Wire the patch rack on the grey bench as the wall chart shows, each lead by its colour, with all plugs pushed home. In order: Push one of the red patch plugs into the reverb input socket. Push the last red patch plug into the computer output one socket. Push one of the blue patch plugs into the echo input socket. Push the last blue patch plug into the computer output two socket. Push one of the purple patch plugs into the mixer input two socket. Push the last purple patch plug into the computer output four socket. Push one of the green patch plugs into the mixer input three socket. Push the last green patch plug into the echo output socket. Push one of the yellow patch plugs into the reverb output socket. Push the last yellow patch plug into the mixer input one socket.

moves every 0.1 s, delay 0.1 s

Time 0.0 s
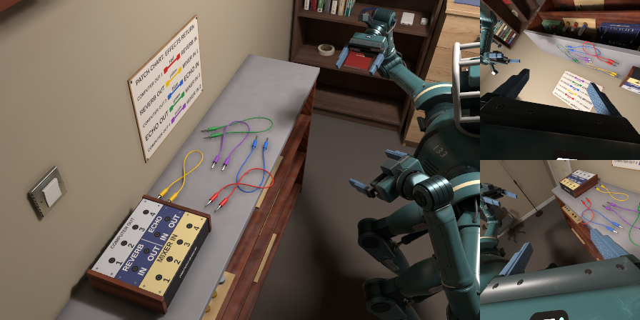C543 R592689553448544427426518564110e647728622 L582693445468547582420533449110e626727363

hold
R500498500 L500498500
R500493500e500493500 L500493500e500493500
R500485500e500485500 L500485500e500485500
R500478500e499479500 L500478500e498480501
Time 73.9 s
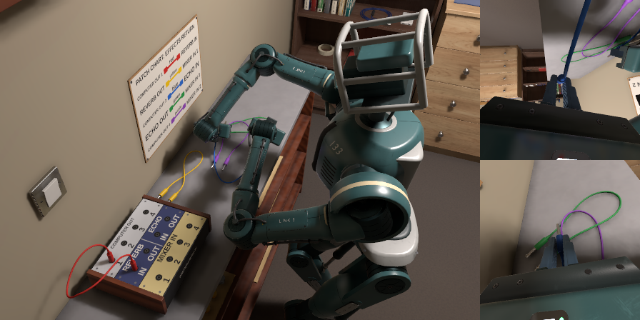C543 R483756566522558578596501472013e520684561 L523733528512565575413470540013e502722419

R512455519492501509500 L460484452495512525500e489470455
R511452517489502512500 L456488452494513526500
R507452508487503513500e541474529 L454490452493515527500
R495459485485503515500 L453490452491516528500
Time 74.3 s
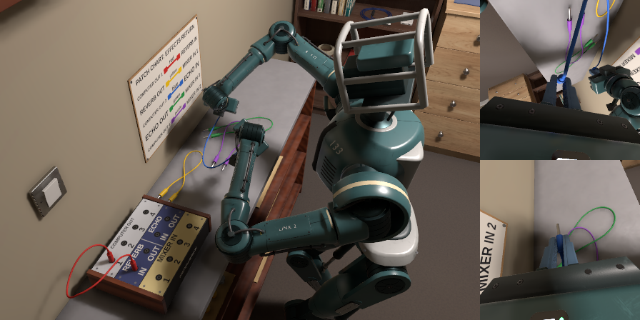C543 R488736573513571569594512469013e535672575 L506726507499572569439445557013e497709400

R483469463483504517500 L454490452490516528500
R478480454481505517500 L454490452489517527500
R477487454479506517500 L454490452487517527500
R478490455478506517500e500500500 L454491453486518527500
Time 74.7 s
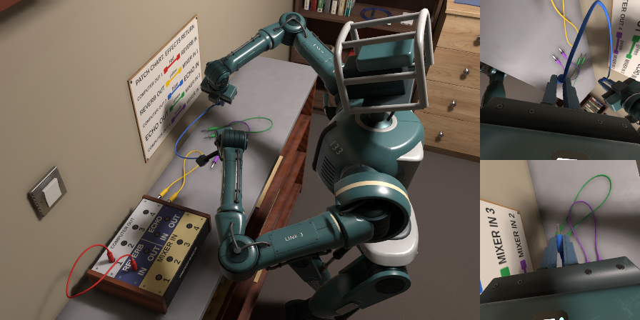C543 R481724558497588548587525459013e542666578 L486722487485578561480438576013e498700384

R478491456477506516500e501500501 L454491452485518526500
R478491457476506515500e501502502 L454492451484518524500
R478492457475507514500e500505502 L455492451483518523500
R478493457475507513500e498509502 L455493452483517521500
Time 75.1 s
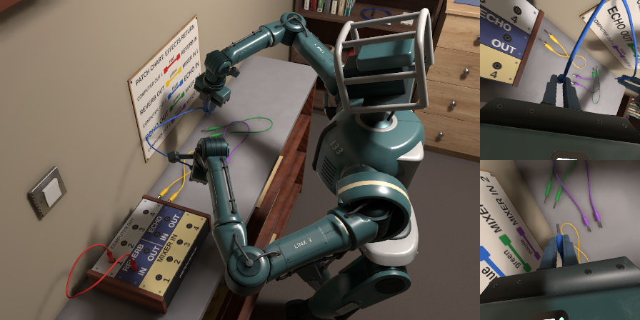C543 R472720539478596517576528442013e541666578 L466718466470582549523456587013e503694371

R477494456474506511500e496510501 L455494451483516519500
R475495453474506510500e493509498 L455495451484514516500
R474495451475506509500 L456496451485512513500
R474496450477505507500 L456498452488510511500
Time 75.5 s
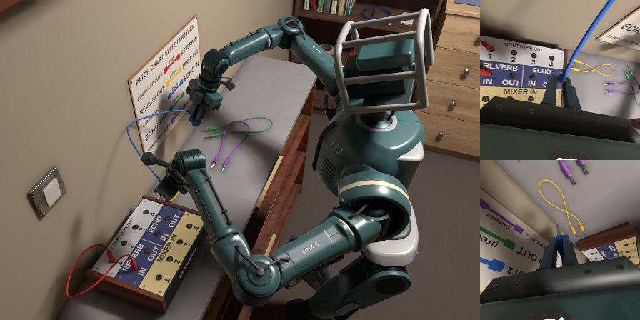C543 R462717519463592485566515427013e539669578 L447716446458582538551486585013e507691364

R474497450480504506500 L455502454491508508500
R477499455487503504500 L455514463495504505500
R480499462493501502500e479499477 L458526476498501502500e494508508
R484500469 L469536492e492510512
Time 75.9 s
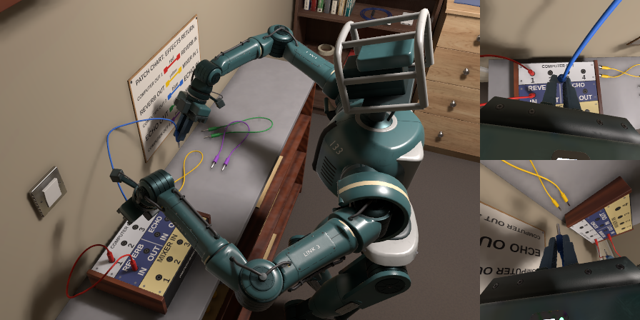C543 R451715499455583466562501421013e531673572 L427719428454582534560501580013e508692362

R488499476 L481538504
R494500487 L491535508
R498500496 L496528505
L499516502
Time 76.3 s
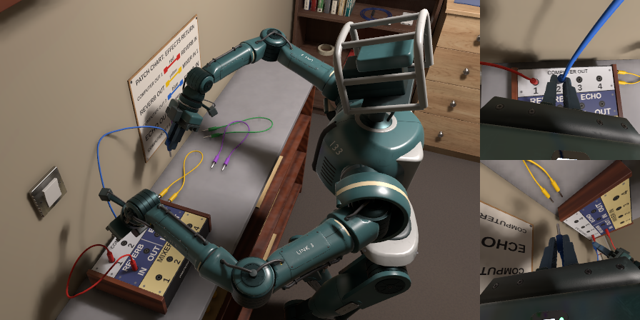C543 R447715491455582464562500422013e525672564 L420734428454582533559501580013e505697367

hold
hold
hold
L500505502
L499509503
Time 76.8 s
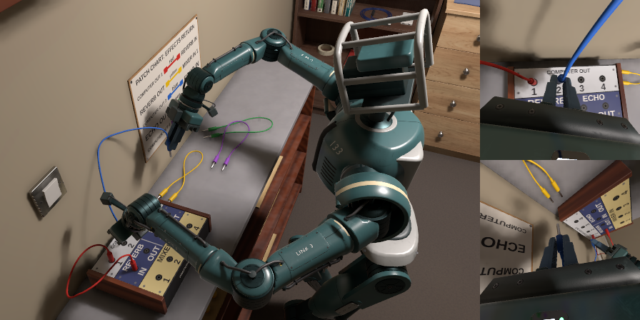C543 R447715491455582464562500422013e525672564 L419737429453582533559501580013e505699367

L500510502
L500507501
L500506500
L500507500
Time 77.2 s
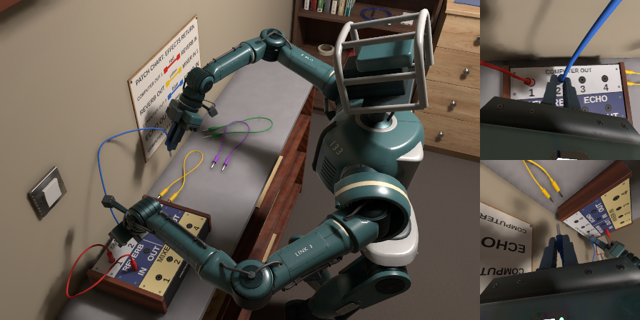C543 R447715491455582464562500422013e525672564 L419741430454582533559501581013e505700367

L500507500
L500507500
hold
hold
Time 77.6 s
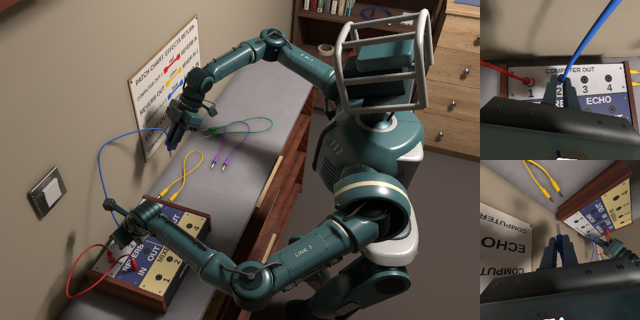C543 R447715491455582464562500422013e525672564 L419744429453582533559501581013e505702368

hold
L501506500
L501512500
L501516500
L501518500
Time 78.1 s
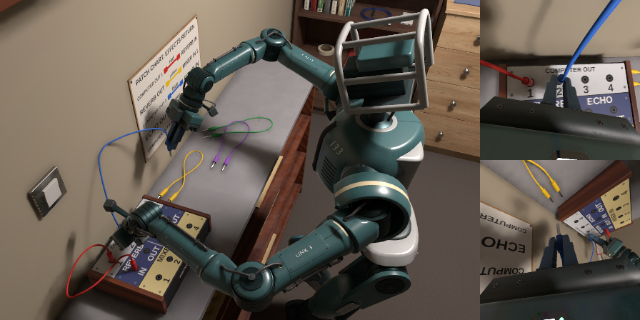C543 R447715491455582464562500422013e525672564 L419745429453581533559501581013e506703367

L501518500
L501521500
hold
L501518500
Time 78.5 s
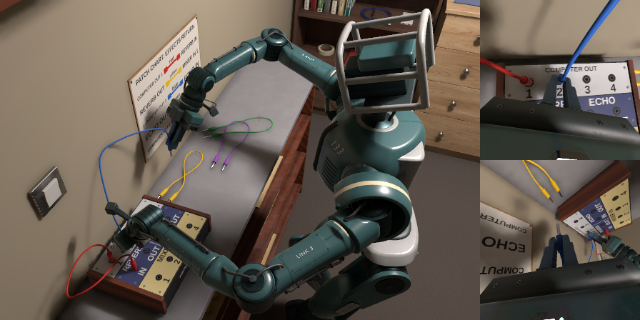C543 R448715491455582464562500422013e525672564 L419747429451580534559501581013e506704367

hold
hold
L501510500
L501507500
L501503500
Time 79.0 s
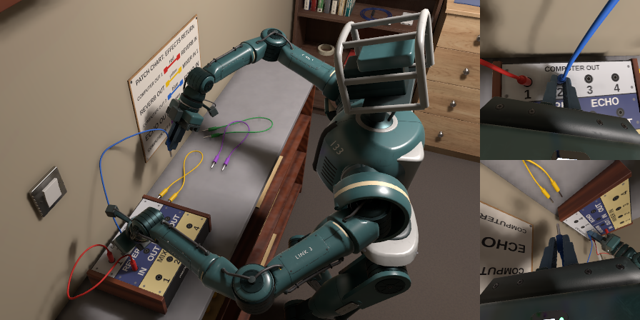C543 R447715491455582464562500422013e525672564 L419749429452581534559501581013e506705367

L501500500
L501498501
hold
hold
